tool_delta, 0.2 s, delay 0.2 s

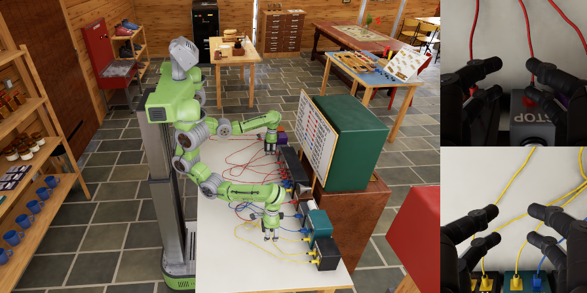R 194 1020 756, 0 100 0, -5 0 100, 31, tips 18 -23 147, 18 23 146, -18 23 147, -18 -24 147. L 292 1033 1402, -4 100 -1, -3 1 100, 25, tips 19 20 146, 18 -20 147, -18 -21 147, -18 21 146. Base. Camera 1918, -1 57 82, 100 3 0

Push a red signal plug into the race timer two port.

R500500500500500500499t500500500i500500500m500500500r500500500 L519622503498502505501t500501500i500500500m500500499r500500500 B500500500
